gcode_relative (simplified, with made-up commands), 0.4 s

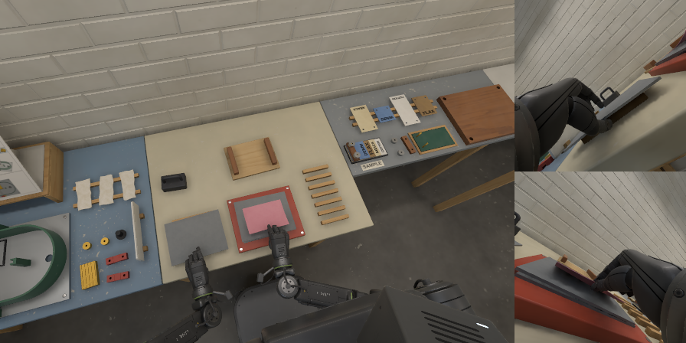R 381 11 870, 77 0 -64, 63 -16 76, 0, tips 13 34 106, 14 45 106, 5 37 56, -8 35 50, -18 34 45. L 364 267 848, 76 3 -65, -65 -2 -76, 14, tips 12 -21 104, 13 -58 105, 6 -36 62, -8 -34 55, -17 -33 50. Base. Camera 205 153 1830, 38 -15 -91, -26 -96 5

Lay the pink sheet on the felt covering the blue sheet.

T1 G91 G1 X0.0 Y0.1 Z-0.9 A0.0 B0.0 C0.0 S0.5
T2 G91 G1 X0.1 Y0.0 Z13.4 A0.0 B0.0 C0.0 S14.2
